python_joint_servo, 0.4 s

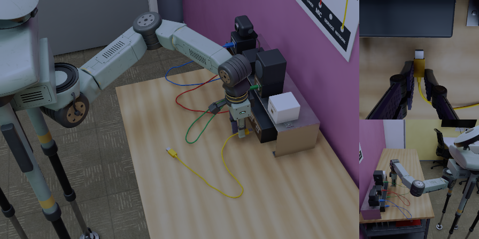R joints -36 101 82 101 83 93 113, 731 -132 47, 10 0 -100, 2 -100 0, 15. Torso joints 579. Base. Camera 388 -1043 1081, 12 69 -71, 97 -23 -6
arm.servo_j([-0.636, 1.769, 1.440, 1.769, 1.442, 1.621, 1.974])
arm.gripper.move(0.015)
torso.move(0.579)
base.move(0.000, 0.000, 0.000)

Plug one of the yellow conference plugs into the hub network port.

arm.servo_j([-0.626, 1.768, 1.447, 1.747, 1.453, 1.616, 1.985])
arm.gripper.move(0.000)
